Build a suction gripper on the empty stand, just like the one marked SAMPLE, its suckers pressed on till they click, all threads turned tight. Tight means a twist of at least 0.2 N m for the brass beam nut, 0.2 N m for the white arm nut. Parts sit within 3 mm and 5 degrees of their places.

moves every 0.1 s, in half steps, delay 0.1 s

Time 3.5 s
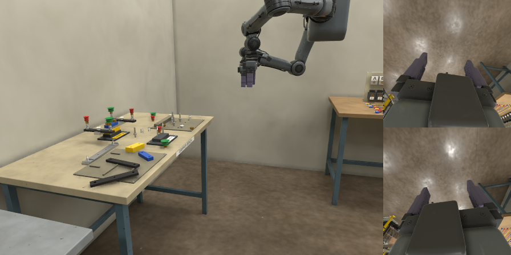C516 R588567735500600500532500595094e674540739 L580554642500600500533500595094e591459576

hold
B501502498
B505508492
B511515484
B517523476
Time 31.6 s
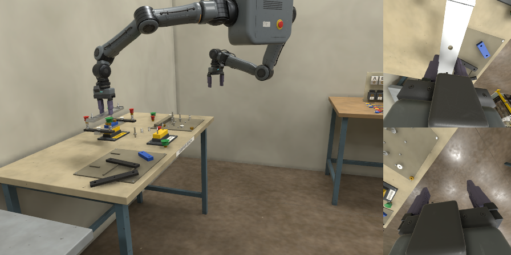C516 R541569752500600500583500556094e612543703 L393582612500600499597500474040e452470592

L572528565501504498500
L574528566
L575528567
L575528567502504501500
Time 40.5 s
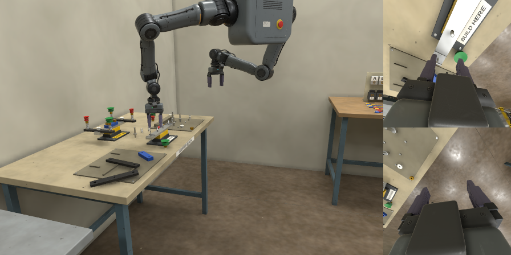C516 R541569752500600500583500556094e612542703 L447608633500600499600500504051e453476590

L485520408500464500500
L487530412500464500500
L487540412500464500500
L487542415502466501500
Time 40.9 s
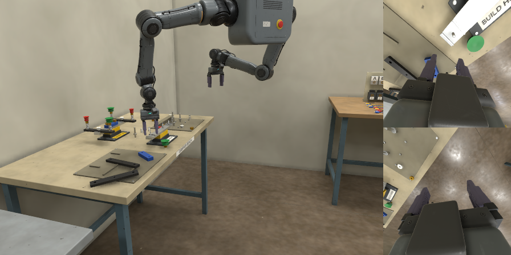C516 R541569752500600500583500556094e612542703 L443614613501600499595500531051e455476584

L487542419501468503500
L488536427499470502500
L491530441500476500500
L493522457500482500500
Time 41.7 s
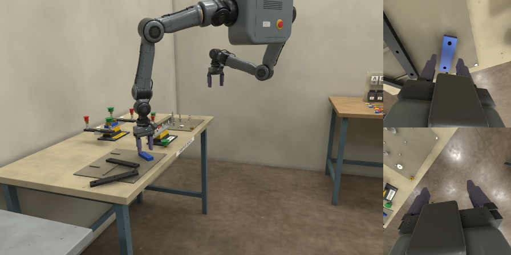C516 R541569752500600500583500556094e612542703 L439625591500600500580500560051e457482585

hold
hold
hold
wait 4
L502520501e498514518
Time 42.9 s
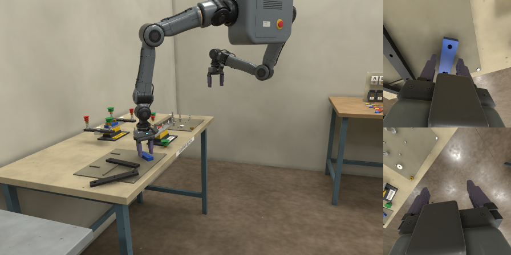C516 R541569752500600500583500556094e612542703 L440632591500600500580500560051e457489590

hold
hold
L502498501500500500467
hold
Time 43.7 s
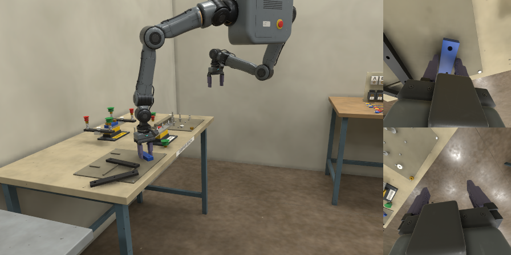C516 R541569752500600500583500556094e612542703 L440633591500600500580500560032e457489590

hold
hold
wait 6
L500484507500504500500
L500466514500510500500
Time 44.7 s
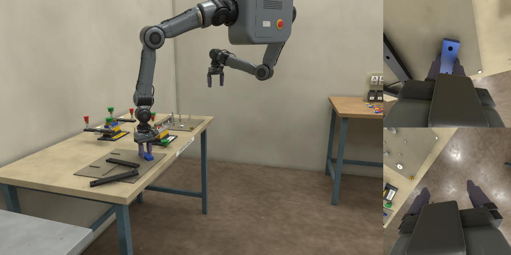C516 R541569752500600500583500556094e612542703 L440632591500600500581500559031e457488589

L501454527500522500500
L505452542500532500500
L509454552500536500500
L509454552500536500500
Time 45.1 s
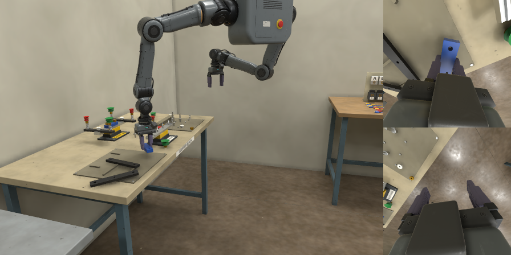C516 R541569752500600500583500556094e612542703 L441622600499600500592501540031e456479585

L508454549500536500500
L507454548500536500500
L508456549500536500500
L508456549498536499500
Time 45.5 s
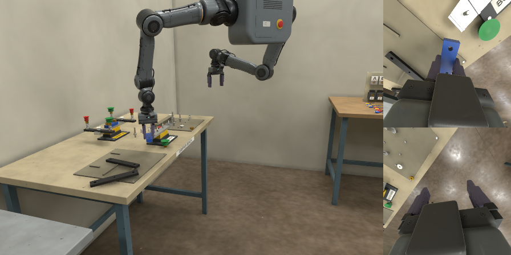C516 R541569752500600500583500556094e612542703 L443612610499600500599501513031e456473582

L507456548500536500500
L506458545501532498500
L506464538500526500500
L505472532500522500500
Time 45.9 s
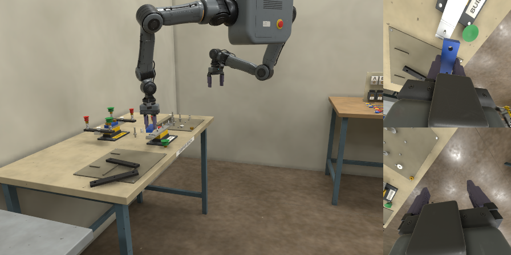C516 R541569752500600500583500556094e612542703 L445603620499600500599501489031e457470580

L504480522500516500500
L503486514500510500500
L500494507
L499498502500502500500
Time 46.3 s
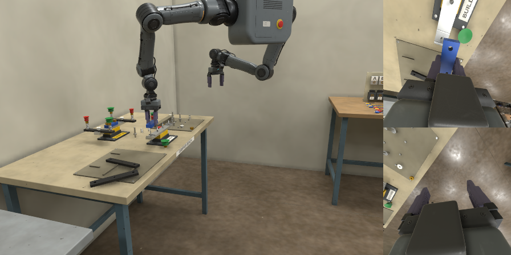C516 R541569752500600500583500556094e612542703 L445600624499600500598501480031e457469580

hold
hold
B501499499
B506492491
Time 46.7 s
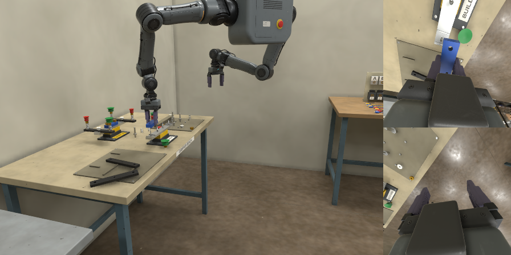C516 R541569752500600500583500555094e612542703 L445600624499600500598501480031e457469581

B514480477
B522469465
B525465461
B522469465
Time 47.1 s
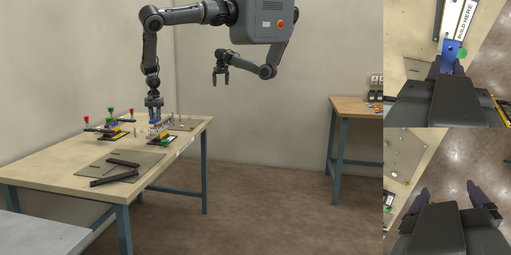C516 R556569770500600501588500548094e622542714 L449600651500600501596501471031e456469606

B514480477
hold
L496498492
hold
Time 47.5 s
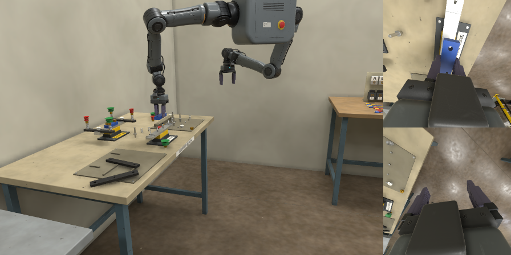C516 R563569776500600500590500544094e627542718 L452600662499600500594501467031e457469618

hold
hold
hold
L497514501
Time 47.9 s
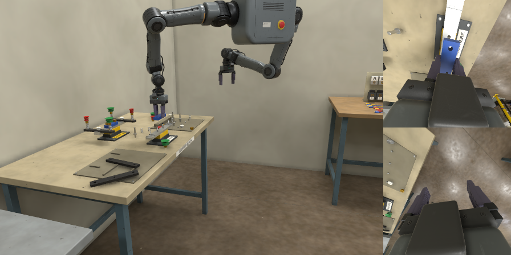C516 R563569776500600500590500544094e627542718 L451600661500600500594501467031e457469617

L495528504
L498528503
L499520502
L500510500
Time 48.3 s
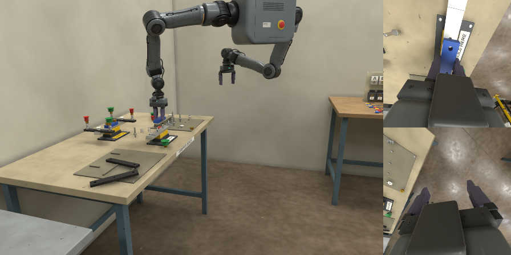C516 R563569776500600500590500544094e627542718 L451605662500600500594500467031e456473621

L500502500
hold
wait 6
L500502500
L500506500498498499500
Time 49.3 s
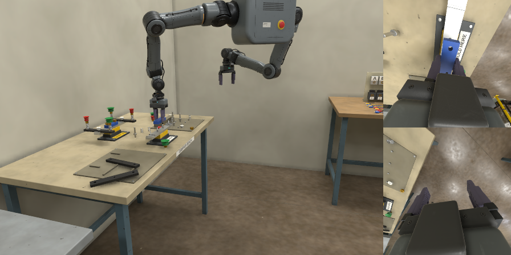C516 R563569776500600500590500544094e627542718 L451606662500600500594501467031e456473621

L500510500
L499510502
L500510500
L498510499
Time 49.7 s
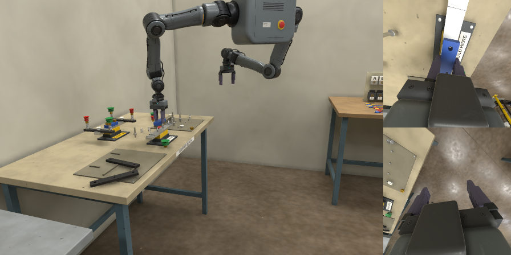C516 R563569776500600500590500544094e627542718 L451608662500600500595500468031e456475623

L500510500
L500510500
L500510500
L500510500
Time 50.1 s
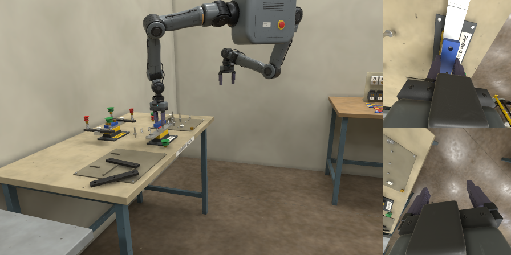C516 R563569776500600500590500544094e627542718 L451611662500600500595500468031e456476625

L500510500
L500510500
L501510498
L500510500
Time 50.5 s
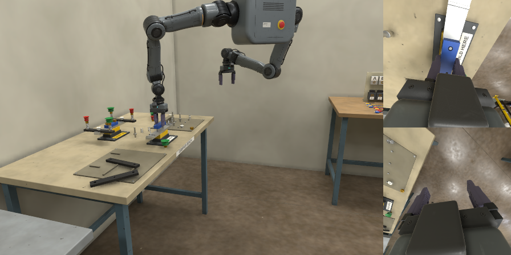C516 R563569776500600500590500544094e627542718 L451613662500600500595500468031e455478626

L500510500
L500510500
L500510500
L500510500
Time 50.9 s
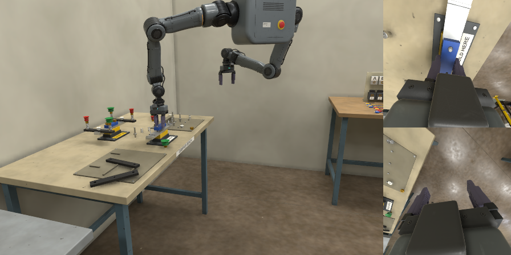C516 R563569776500600500590500544094e627542718 L451616662500600500595500468031e455479628

L500510500
L500510500
hold
hold
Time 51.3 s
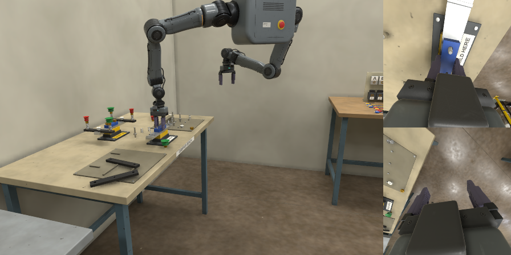C516 R563569776500600500590500544094e627542718 L451618662500600500595500468031e456481629

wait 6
L498500499500500500512
hold
hold
hold
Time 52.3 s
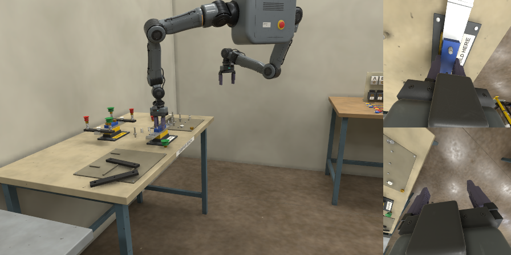C516 R563569776500600500590500544094e627542718 L451618662500600500595500468043e456481629

hold
hold
L501488503
L499468504500502500500
L499454516500512500500
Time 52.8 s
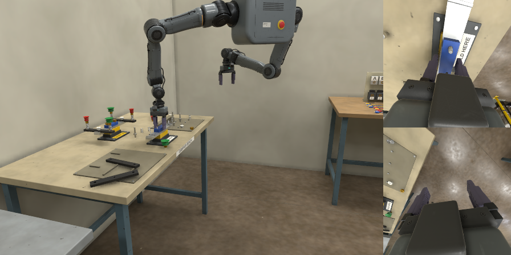C516 R563569776500600500590500544094e627542718 L451616662500600500595500468043e455478627

L499452533500526500500
L498454549500534500500
L498456554500538500500
L498460554500538500500
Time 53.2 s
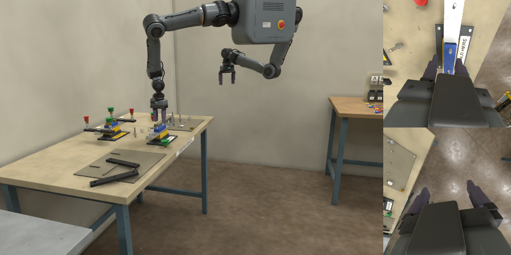C516 R563569776500600500590500544094e627542718 L451605670500600500586500449043e455475626

L498472554498536499500
L498486557498538499500
L499498559500538500500
L499510559500536500500
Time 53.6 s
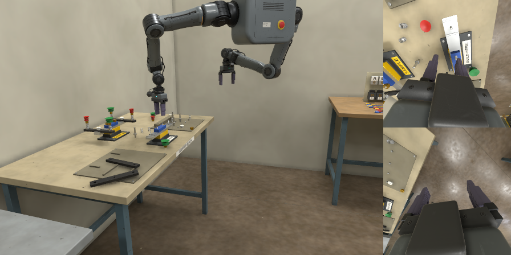C516 R563569776500600500590500544094e627542718 L450600684500600500565500424043e454476633

L498522561500536500500
L498530564500538500500e499520567
L499534562500538500500
L497534563502538501500
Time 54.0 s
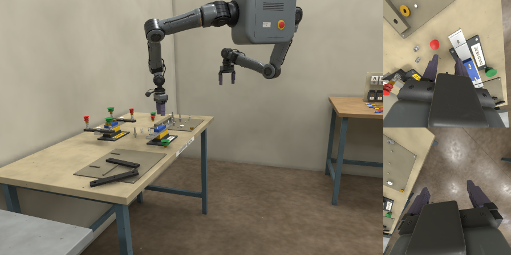C516 R563569776500600500590500544094e627542718 L450605696500600500544500410043e454482648

L498534561500538500500
L498534561500538500500
L498534564502536501500
L498536561502536501500
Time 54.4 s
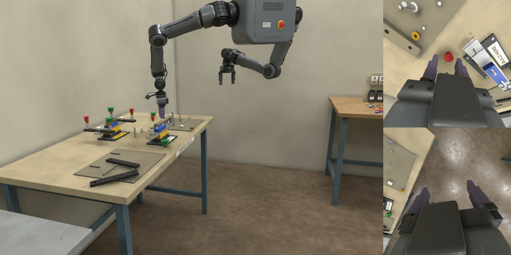C516 R563569776500600500590500544094e627542718 L450613710500600500516500401043e457488663

L498534561500538500500
L498534561500536500500
L499534559499536502500
L499530552499532502500
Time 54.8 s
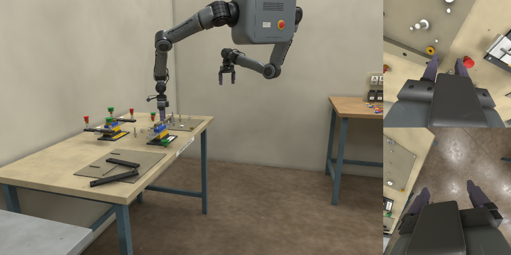C516 R563569776500600500590500544094e627542718 L449621723501600500488500401043e465496679

L497524544502526501500
L498518532502520501500
L498512521500514500500
L500508514500508500500
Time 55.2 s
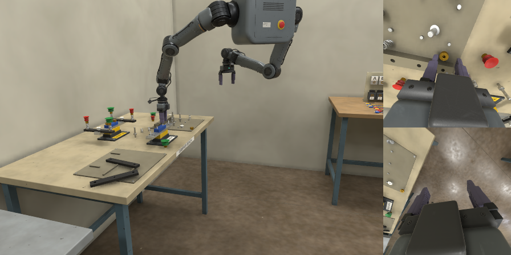C516 R563569776500600500590500544094e627542718 L449626732500600500470500405043e473501687

hold
hold
hold
hold
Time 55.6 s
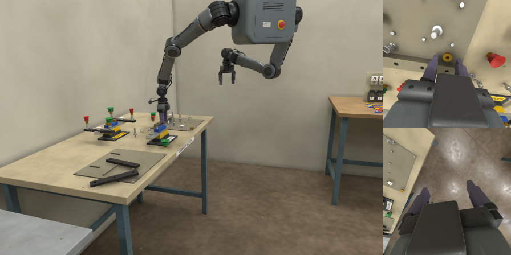C516 R563569776500600500590500544094e627542718 L449626733500600500468500405043e474501688

hold
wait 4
L500516500
L500532500
L504534498
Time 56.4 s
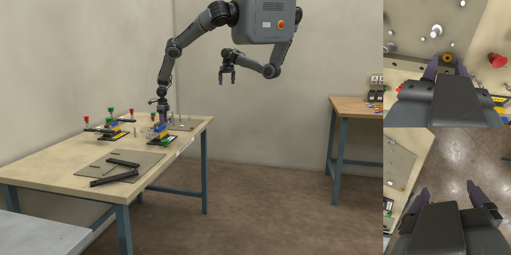C516 R563569776500600500590500544094e627542718 L449630733500600500468500405043e477505690

L501524498
L496512499501500503500
hold
L500500500
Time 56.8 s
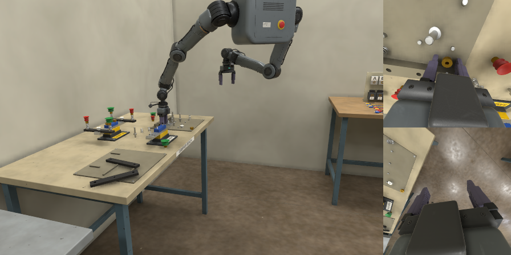C516 R563569776500600500590500544094e627542718 L449633733499600500468500405043e481508691

L501500498500500500468
hold
L500500500
hold
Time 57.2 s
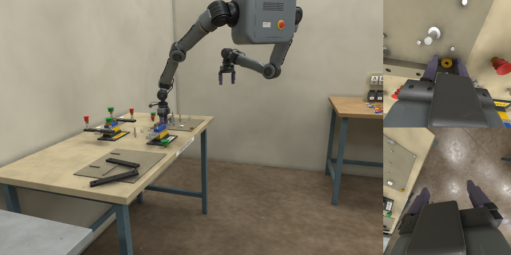C516 R563569776500600500590500544094e627542718 L449633733499600500468500405036e481508691

hold
hold
hold
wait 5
L501482491500494500500
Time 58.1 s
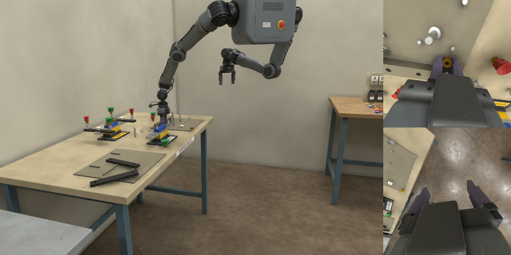C516 R563569776500600500590500544094e627542718 L449633733499600500468500405024e481508691

L502464479500488500500
L497454462500478500500
L504454447501468498500e433446431
L507452440501462498500
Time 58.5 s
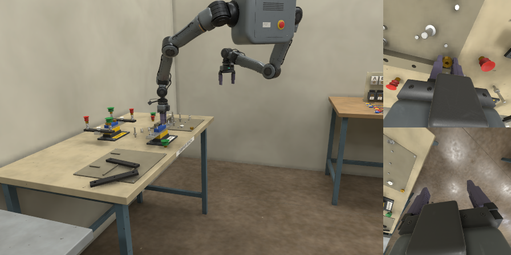C516 R563569776500600500590500544094e627542718 L450624725499600500484500401024e466497679

L505452438500462500500
L505454438498462499500
L508456438499462497500
L507460435501462498500
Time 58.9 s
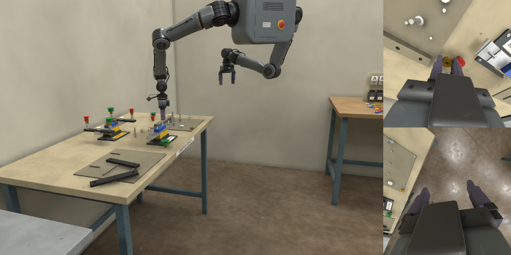C516 R563569776500600500590500544094e627542718 L451613710499600500517500401024e457489662

L505466431500464500500
L505474431500464500500
L508478431500462500500
L508486426498462499500
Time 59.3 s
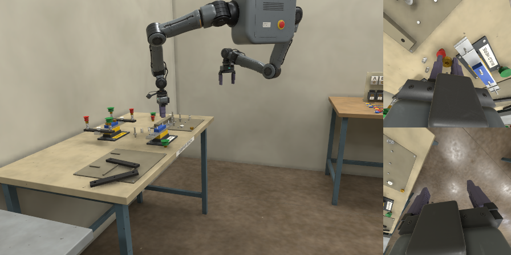C516 R563569776500600500590500544094e627542718 L452607696499600500541501409024e454483645

L507492425498464499500
L506494427500464500500
L506496427500464500500
L506500437501470498500
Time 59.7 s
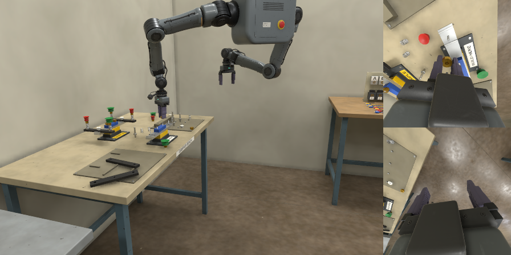C516 R563569776500600500590500544094e627542718 L453606680499600500565500424024e454479632

L505500450501478498500
L503498466500484500500
L503498478500488500500
L502500489
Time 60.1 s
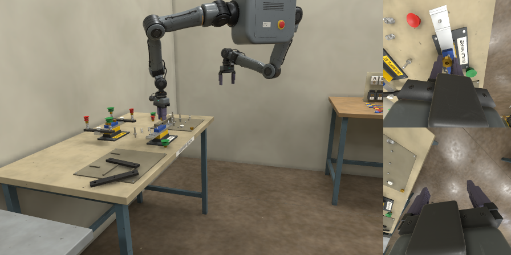C516 R563569776500600500590500544094e627542718 L454606671500600500574500433024e455476626

hold
hold
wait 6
L500502500
L500508500
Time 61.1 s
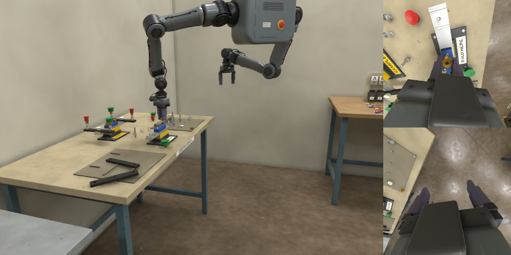C516 R563569776500600500590500544094e627542718 L454606671500600500575500434024e455476626

L500510500
L500510500
L498512499
L498512499
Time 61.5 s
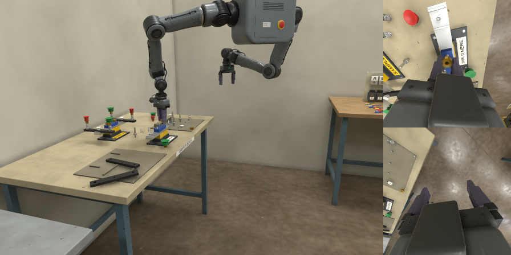C516 R563569776500600500590500544094e627542718 L454609671500600500575500433024e455478627

L500510500
L500510500
L500512500
L500512500e498502511
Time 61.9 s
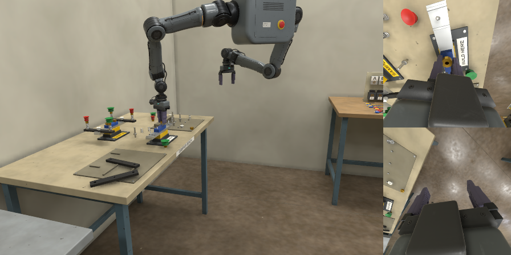C516 R563569776500600500590500544094e627542718 L454611671500600500575500434024e455479629

L500510500
L499508502
hold
L500500500
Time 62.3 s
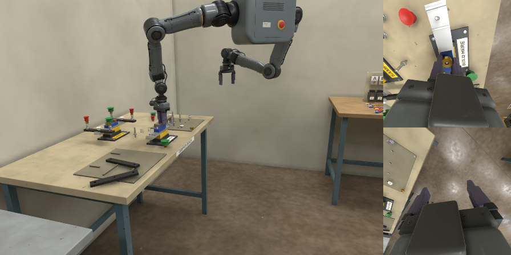C516 R563569776500600500590500544094e627542718 L454612671500600500575500434024e455480630

hold
hold
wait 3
L499500502500516500500
L499500502500536500500
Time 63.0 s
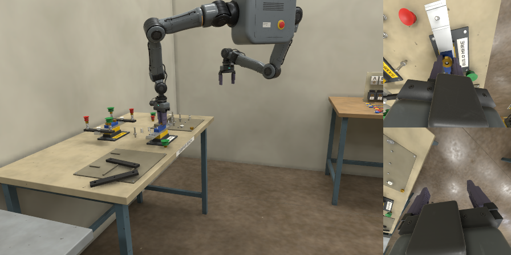C516 R563569776500600500590500544094e627542718 L454612671500600500571500430024e455479630

L499500502500564500500
L500500500500590500500
L500500500500602500500
L500500500500602500500
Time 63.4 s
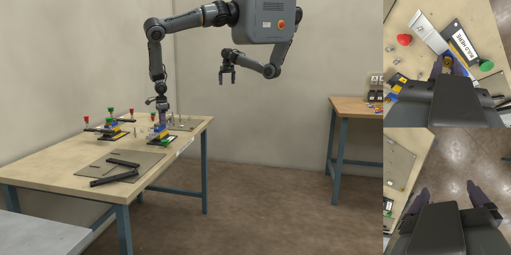C516 R563569776500600500590500544094e627542718 L454612671500600500518500402024e455479630

L500500500500602500500e497498512
L500500500500604500500
L500500500499604502500
L500500500499604502500
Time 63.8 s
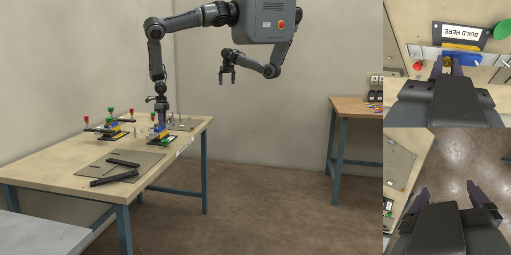C516 R563569776500600500590500544094e627542718 L454612671500600500443500418024e454478632

L500500500498604499500
L500500500498604499500
L500500500499604502500
L500500500499604502500
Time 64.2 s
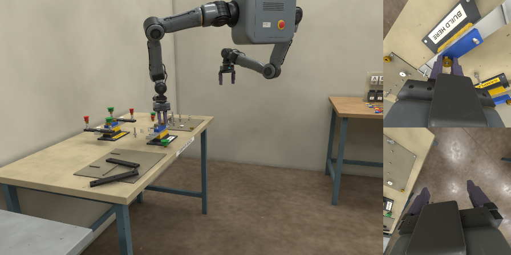C516 R563569776500600500590500544094e627542718 L454612671500600500401500483024e454478633

L500500500500604500500
L500500500500602500500
L500500500500604500500e502502494
L500500500500600500500
